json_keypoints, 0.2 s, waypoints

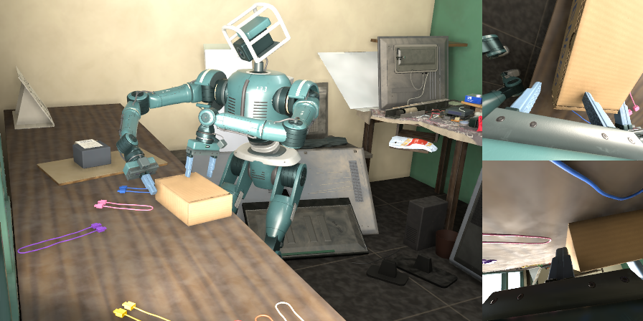R 608 -99 847, 27 74 -61, -93 35 2, 0. L 463 -6 884, 16 -9 -98, 88 -44 18, 80. Base. Camera 1936 939 1516, -84 -44 -31, -48 88 3
{"right": {"points": [575.8, -188.3, 920.9, 617.3, -102.5, 847.2, 598.6, -95.4, 847.7]}, "left": {"points": [443.4, 4.6, 1002.2, 506.7, -28.0, 893.3, 418.7, 16.5, 875.1]}, "base": [0.0, 0.0, 0.000]}

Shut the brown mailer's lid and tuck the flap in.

{"right": {"points": [569.1, -209.8, 937.1, 610.8, -124.1, 863.4, 591.7, -116.9, 863.9]}, "left": {"points": [443.6, 4.5, 1025.2, 506.7, -28.1, 916.3, 418.8, 16.4, 898.1]}, "base": [0.0, -0.2, 0.000]}
